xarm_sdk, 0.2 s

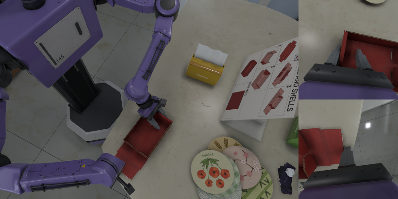R 516 -260 12, 0 0 -100, 9 -100 0, 0. L 540 22 20, 61 -2 -79, 0 -100 2, 49. Base. Camera 641 -220 814, -23 35 -91, 82 57 1
right.set_servo_cartesian([515.9, -259.6, 12.1, 180.0, -0.2, 5.3])
right.set_gripper_position(0)
left.set_servo_cartesian([539.9, 21.5, 19.8, 178.4, -37.5, 1.0])
left.set_gripper_position(445)
base.move(0.0, 0.0, 0.0)

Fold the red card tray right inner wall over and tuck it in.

right.set_servo_cartesian([517.3, -252.2, 9.9, 180.1, -0.5, 5.3])
left.set_servo_cartesian([538.1, 21.1, 9.3, 179.7, -36.3, -0.1])
left.set_gripper_position(451)
